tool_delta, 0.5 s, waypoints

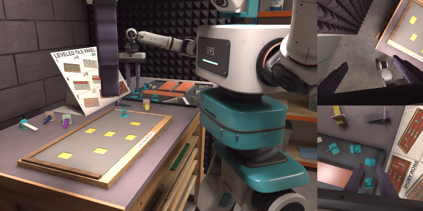R -135 302 1305, 0 100 0, -96 0 27, 38. L -85 84 410, 0 100 0, -24 0 97, 128. Base. Camera 1277, 0 31 95, 100 1 0

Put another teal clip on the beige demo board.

R501500536500500502486 L500500500 B500500500
